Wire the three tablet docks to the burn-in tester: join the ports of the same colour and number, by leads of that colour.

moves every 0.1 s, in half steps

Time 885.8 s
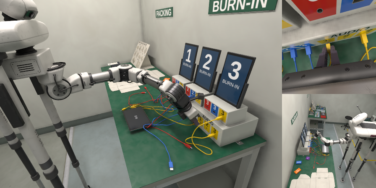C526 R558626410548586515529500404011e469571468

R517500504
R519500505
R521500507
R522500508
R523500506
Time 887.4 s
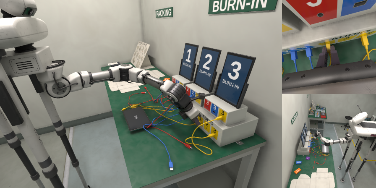C526 R559626410549586515529500404011e470570467

hold
hold
hold
R494480501
R487456500
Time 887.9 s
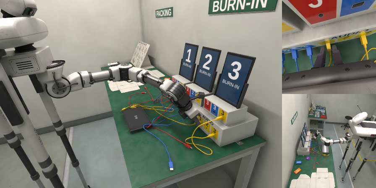C526 R558623410549586515529500404021e470570468

R473428504500508500500
R460414508500520500500
R442410520500538500500
R431416531499554502500
R423434540499570502500e413472600
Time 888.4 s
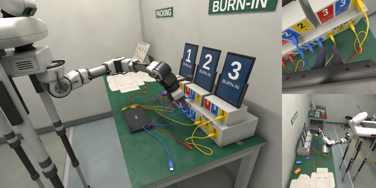C526 R544602414551586500499500400021e460562481

R416452545499580502500e402490598
R411468551499584502500
R410480556499586502500
R411492559500586500500e402542562
R409502560498586499500e414548545
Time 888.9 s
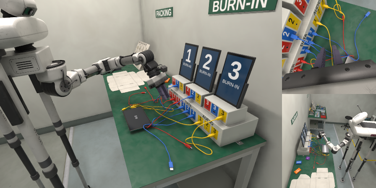C526 R522596428537586466431501427021e435566503

R410512563499586502500e421548536
R410518566499586502500
R411524567499586502500
R410528569499586502500e458538510
R410534569499586502500e467530506
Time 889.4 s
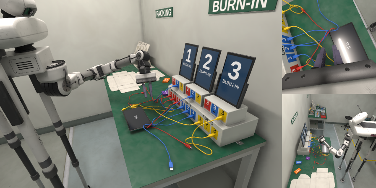C526 R501601443507586450401501487021e419578509

R410536571500586500500e468514507
R412540570500586500500e466476513
R412544573502584501500e461430520
R411548574500576503500e456412519
R412552575500566503500e452422515
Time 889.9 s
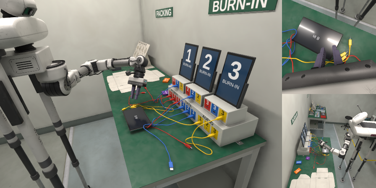C526 R477611461472587459418500557021e409569512

R416556568500550500500e444454511
R425558557500532500500e441488509
R444552537500516500500
R465542518
R485524506
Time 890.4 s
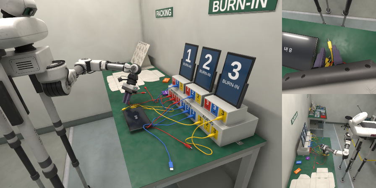C526 R461625473462587467435500576021e396566514

hold
hold
hold
R494516495
R488530490
R486534489
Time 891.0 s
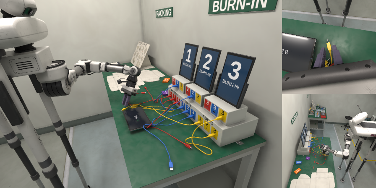C526 R459628473462587468435500576021e395568514

R491530492e496512499
R493524496e494504501
R497516497
R500512500
R502508501
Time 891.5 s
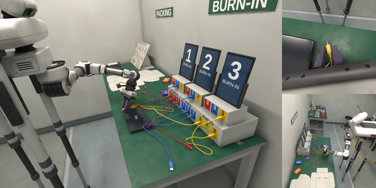C526 R457634471462587468435500576021e394570514

hold
R500506500500500500479
hold
hold
hold
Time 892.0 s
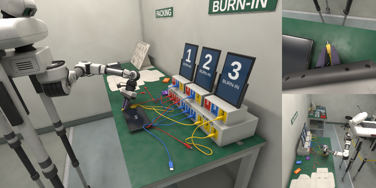C526 R457635471462586467435500576012e394571514

hold
hold
hold
hold
R503484500
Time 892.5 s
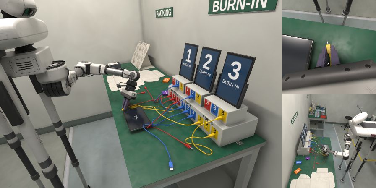C526 R457635471462586467435500576011e394571514

R507460498500496500500
R519426495500482500500e499466502
R532406493500464500500e497454503
R546402488500440500500
R554408485500420500500e477460499
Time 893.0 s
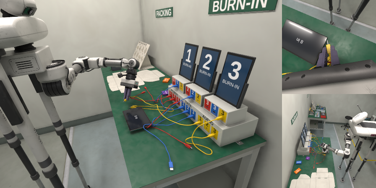C526 R465614469474587458414500552011e393562514

R561416483500408500500e471452497
R568424483500404500500e470448496
R575432484500402500500e477448494
R582440485500402500500e485446493
R588452484500402500500e496436489
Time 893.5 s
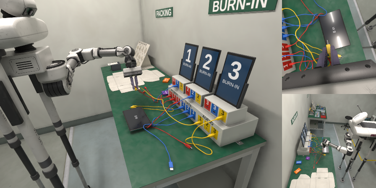C526 R484596466515587453405500469011e387549513

R592462485500402500500e510418482
R597474489500402500500e527404473
R599484490500402500500e546388460
R592496492501408498500e560406459
R585506494501414498500e572422456
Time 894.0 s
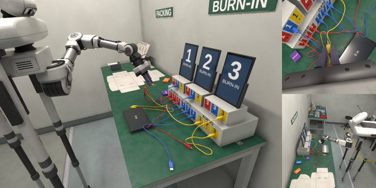C526 R506591463544587477454500411011e396525505

R582516498501418498500e586454465
R582524500503418500500e601492474
R587534501503424500500e613536489
R590546504503436500500e618574496
R584554504501454498500e606588497
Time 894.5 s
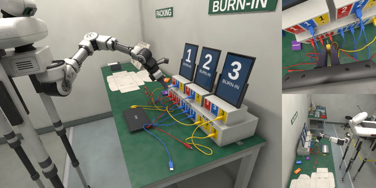C526 R528597463549587509519499402011e422527500

R565552506502476501500e575570494
R542538506e545540493
R519520505e518516497
R504506501501500498500
hold
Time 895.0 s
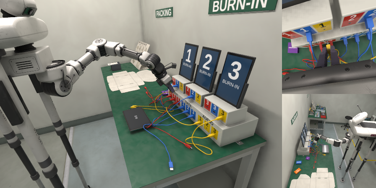C526 R538605464548587515530500404011e433536499

hold
hold
hold
hold
hold
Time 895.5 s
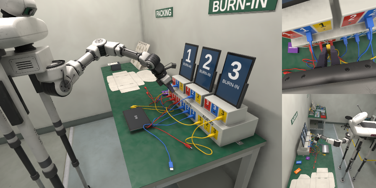C526 R537605464548587515530500404011e433536499

hold
hold
R512496505501500496500
R524490509504500493500
R531492510502500494500
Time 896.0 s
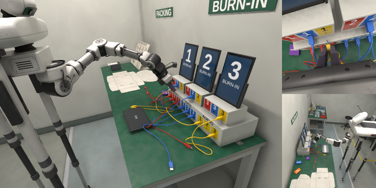C526 R540604465550585516530500404011e433537499

R528496507
R521500507
R513500503
R510500503
R510500503
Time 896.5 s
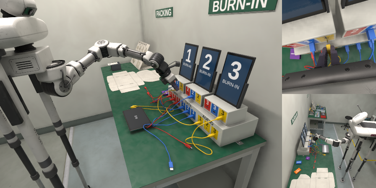C526 R545604466551585516530500404011e436538498

R512500505
R515500504e508498494
R515500504
R516500506
R517500504
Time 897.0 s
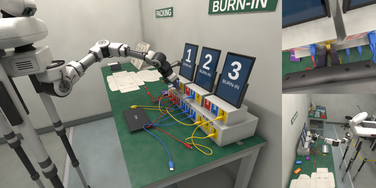C526 R548603467550585516530500404011e438539496

R519500505
R521500507
R523500506
R525500507
hold
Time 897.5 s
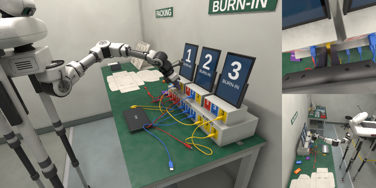C526 R548603467548586516530501405011e440540496

hold
R510500503
R500502500
R496500499
hold
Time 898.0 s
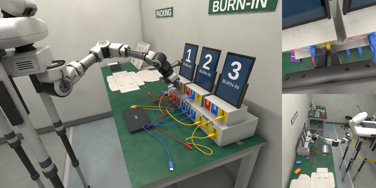C526 R548604467551585516530500404011e438539497

hold
R498500499500500500510
hold
hold
hold
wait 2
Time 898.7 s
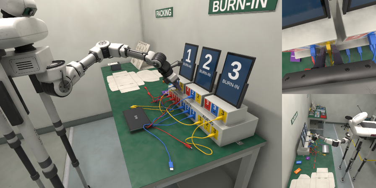C526 R548604467551585516530500404021e438540497

hold
hold
R487484500e487482503
R471468504500496500500e472476508
R447460524500484500500e455490523
R428466547499466502500e447492527
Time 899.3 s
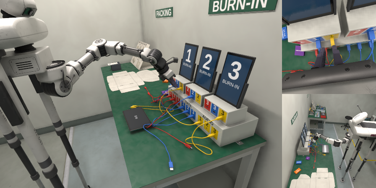C526 R540597470550585520537500407021e433537499

R422486570499444502500e453494523
R424510583499426502500e469512519
R428530588500416503500
R432542589499412504500
R435548589499412502500
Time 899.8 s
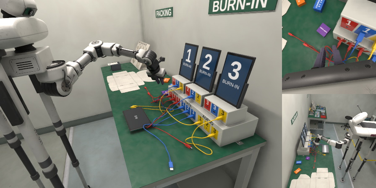C526 R521602491525586545587500451021e426539503

R437554586499412502500e507520504
R440558583499414502500e512524502
R444560578499418502500e510532503
R449566572499432502500e501540508
R455566567500450500500
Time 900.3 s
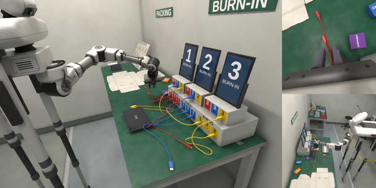C526 R506618512491587549598500518021e427546505

R468558549500472500500
R481546533
R493526515
hold
hold
hold
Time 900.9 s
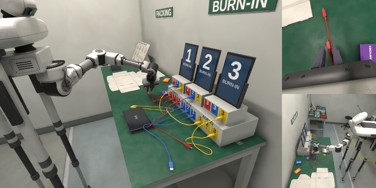C526 R503626518487587548597500526021e425553507

hold
R494514511
R489530522
R490534525e491512505
R495526519
R497518510
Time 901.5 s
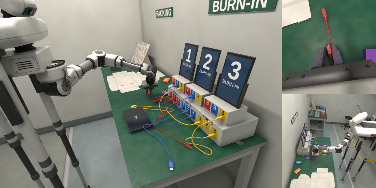C526 R501632522487587548597500525021e424555508

R496512505
R490504500
R484500497
R482500493
R484502492
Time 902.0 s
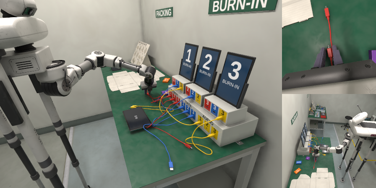C526 R498633522487587548597500525021e421556509

R489504491
R497508495
R500510497
R500512497
R500510497
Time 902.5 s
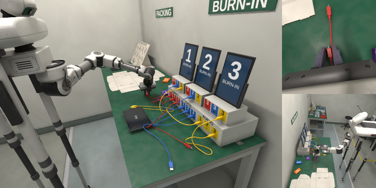C526 R497634521488586549597499526021e420556509

hold
hold
R498508499499500502479
hold
hold
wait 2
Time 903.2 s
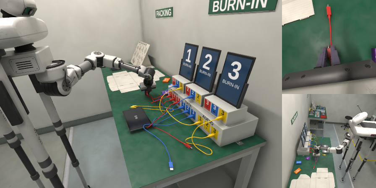C526 R497634521488586549597499525012e421556509

hold
hold
hold
hold
hold
R497504497
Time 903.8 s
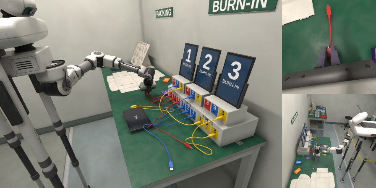C526 R497634521488586549597499525011e421556509

R497500500499500502510
R497500500499500502504
hold
hold
hold
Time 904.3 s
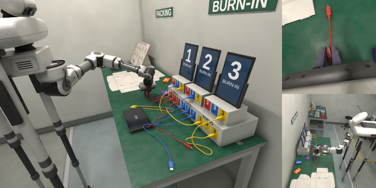C526 R497634521487586549597500526016e420556509

hold
hold
R501496498
R501492496
R502492491e501490498
R502496488e508492496
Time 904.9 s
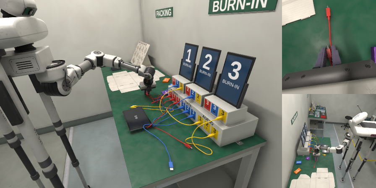C526 R497633520487586549597500525016e421555509

R502500491
hold
hold
R498500499500500500484
hold
